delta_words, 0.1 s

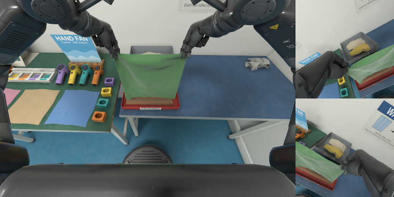R 139 236 347, -21 98 0, 0 0 100, 0, tips 18 50 124, 24 56 127, 5 35 117, -10 42 56, -22 42 51. L -122 237 348, 21 98 -1, -1 -1 -100, 0, tips 17 -49 122, 26 -53 126, 5 -36 118, -10 -43 56, -22 -42 51. Base. Head 0 55. Camera 1373, 0 84 54, 100 0 0

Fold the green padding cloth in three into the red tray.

R up 2 away 31 tipaway 0 open 1t503537478i494475488m500498499r500500500l500500500 L up 3 away 31 tipaway 0t504469481i492523489m499505497r500500500l501500500 B500500500 E500499
